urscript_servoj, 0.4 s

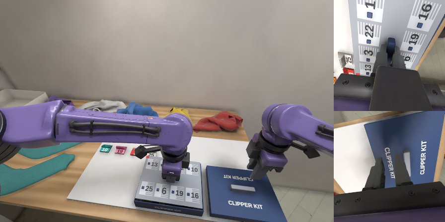R joints 126 80 70 128 -33 -123 12, 380 -300 92, 0 0 -100, -98 20 0, 23. L joints 123 12 73 104 -36 -91 9, 392 -36 74, 4 2 -100, -98 19 -4, 13. Torso joints 549. Base. Camera 137 -6 521, 80 -5 -59, -6 -100 0
servoj([2.1961, 1.3915, 1.2293, 2.2332, -0.5744, -2.1382, 0.2077]) # right
rq_move(194) # right
servoj([2.1450, 0.2145, 1.2752, 1.8176, -0.6272, -1.5828, 0.1648]) # left
rq_move(219) # left
set_torso([0.549])
set_base([0.000, 0.000, 0.0000])

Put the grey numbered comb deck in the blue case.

servoj([2.1960, 1.3926, 1.2293, 2.2336, -0.5748, -2.1379, 0.2070]) # right
servoj([2.1339, 0.2123, 1.2727, 1.8240, -0.6360, -1.5656, 0.1639]) # left
rq_move(231) # left
set_base([0.000, 0.000, -0.0003])
